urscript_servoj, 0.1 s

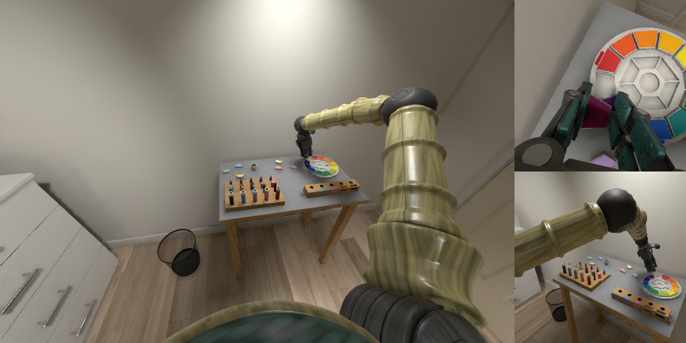R joints 122 51 24 73 -82 -60 -68, 828 -720 82, 8 -38 -92, -99 9 -13, 34. Torso joints 605. Camera 128 -38 666, 71 -34 -62, -43 -90 0
servoj([2.1335, 0.8849, 0.4241, 1.2779, -1.4292, -1.0432, -1.1931])
rq_move(178)
set_torso([0.605])

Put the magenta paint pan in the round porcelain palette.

servoj([2.1378, 0.9593, 0.4331, 1.2738, -1.4665, -0.9395, -1.4477])
rq_move(196)
